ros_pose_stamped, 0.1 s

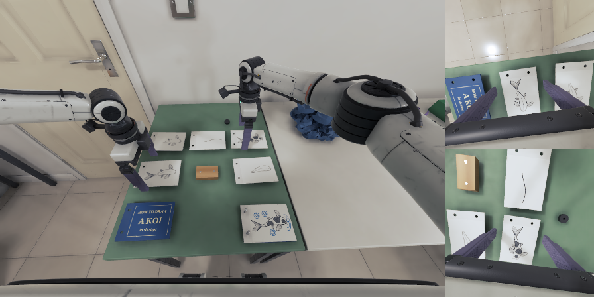R 613 -84 48, 0 0 -100, 100 1 0, 128. L 443 254 46, 0 1 -100, 100 6 0, 128. Base. Head 0 50. Camera 147 0 512, 64 0 -77, 0 -100 0
right_pose: {position: {x: 0.6134, y: -0.0839, z: 0.0481}, orientation: {x: -0.705, y: -0.709, z: 0.001, w: 0.002}}
right_gripper: {position: 0.1278}
left_pose: {position: {x: 0.4432, y: 0.2541, z: 0.0460}, orientation: {x: -0.685, y: -0.728, z: -0.004, w: 0.001}}
left_gripper: {position: 0.1280}
base: {forward: 0.0000, left: 0.0000, turn_left: 0.000}
head: {pan: 0.001, tilt: 0.873}

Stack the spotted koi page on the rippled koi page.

right_pose: {position: {x: 0.6143, y: -0.0833, z: 0.0465}, orientation: {x: -0.705, y: -0.709, z: -0.001, w: -0.001}}
left_pose: {position: {x: 0.4434, y: 0.2541, z: 0.0458}, orientation: {x: -0.685, y: -0.728, z: -0.004, w: 0.000}}
base: {forward: -0.0001, left: 0.0000, turn_left: 0.000}
